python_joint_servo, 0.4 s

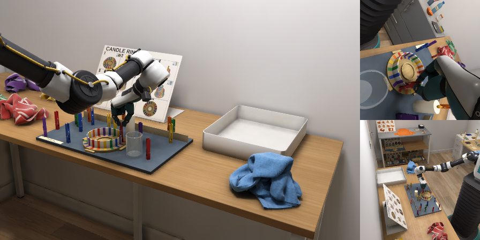R joints 32 40 64 78 -104 -109, 464 -423 97, 22 11 -97, -14 99 8, 0, tips 15 38 124, 16 55 125, 6 45 62, -10 43 56, -22 42 51. Torso joints 461. Base. Camera -733 -788 586, 93 12 -36, 14 -99 3
arm.servo_j([0.560, 0.698, 1.113, 1.361, -1.819, -1.900])
arm.gripper.move(0.000)
arm.move_thumb(0.015, 0.038, 0.124)
arm.move_index(0.016, 0.055, 0.125)
arm.move_middle(0.006, 0.045, 0.062)
arm.move_ring(-0.010, 0.043, 0.056)
arm.move_little(-0.022, 0.042, 0.051)
torso.move(0.461)
base.move(0.000, 0.000, 0.000)

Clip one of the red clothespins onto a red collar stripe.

arm.gripper.move(0.004)
arm.move_thumb(0.015, 0.032, 0.124)
arm.move_index(0.015, 0.061, 0.125)
arm.move_ring(-0.010, 0.044, 0.055)
